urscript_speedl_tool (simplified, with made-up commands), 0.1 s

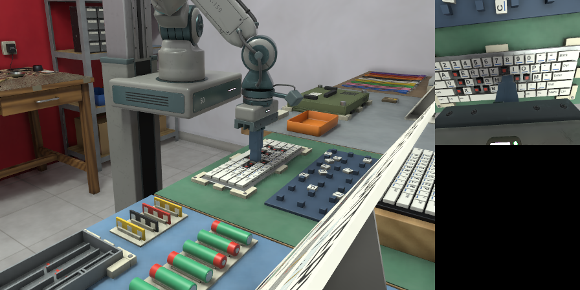R 89 297 770, 1 100 0, -58 0 -82, 0. Base. Camera 324, 0 33 94, 100 -1 0

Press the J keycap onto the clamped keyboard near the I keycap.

speedl(in_tool([0.059, 0.013, -0.068, 0.00, -0.01, -0.39]), a=5)
rq_move(199)
set_base([0.000, 0.000, 0.00])
